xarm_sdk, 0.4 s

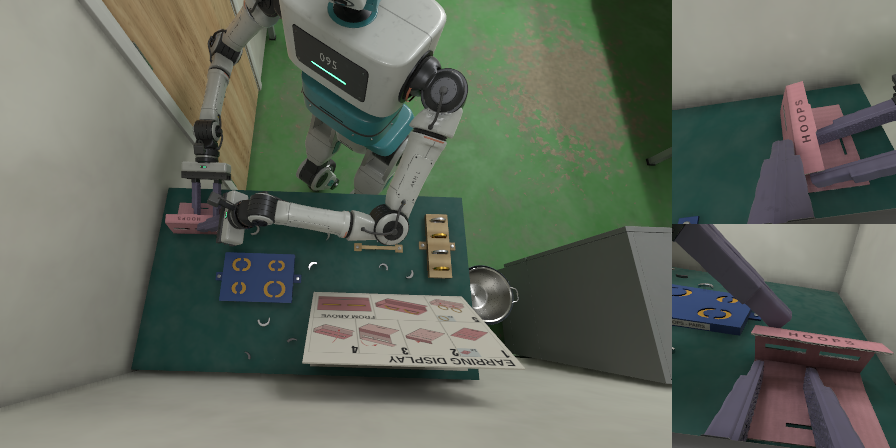R 570 -128 17, 75 56 -35, 60 -80 0, 44. L 591 -91 69, 46 -62 -64, -80 -60 0, 0. Base. Camera 560 337 892, -24 -17 -96, -62 78 2
right.set_servo_cartesian([569.5, -128.4, 17.1, 179.7, -69.5, 37.1])
right.set_gripper_position(290)
left.set_servo_cartesian([591.0, -90.6, 68.7, 179.9, -50.3, -53.0])
left.set_gripper_position(0)
base.move(0.0, 0.0, 0.0)

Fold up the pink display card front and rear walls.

right.set_servo_cartesian([567.8, -128.8, 17.4, 180.3, -67.9, 36.6])
left.set_servo_cartesian([608.1, -78.6, 35.6, 179.8, -50.3, -52.9])
left.set_gripper_position(3)
